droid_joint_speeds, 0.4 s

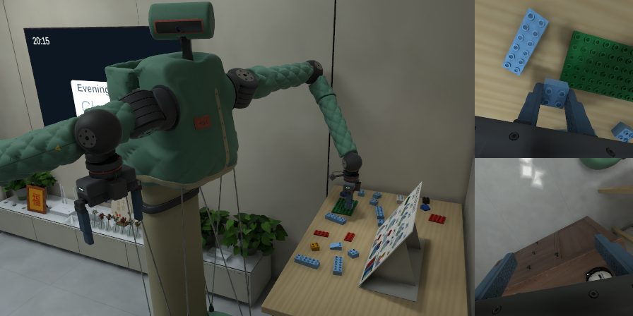R joints -55 76 74 129 95 -108 27, 440 -594 538, 0 0 -100, 0 100 0, 110. L joints 58 93 -107 115 67 -46 46, 392 631 70, 0 -1 -100, -25 97 0, 30. Torso joints 849. Base. Camera 1146 -989 970, -62 70 -35, 76 65 -4

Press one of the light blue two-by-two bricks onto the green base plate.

[0.00, 0.00, 0.00, 0.00, 0.00, 0.00, 0.00, 0.00, -0.08, -0.06, -0.04, -0.13, -0.01, 0.13, -0.06, 1.00, 0.000, 0.000, 0.000, 0.000]
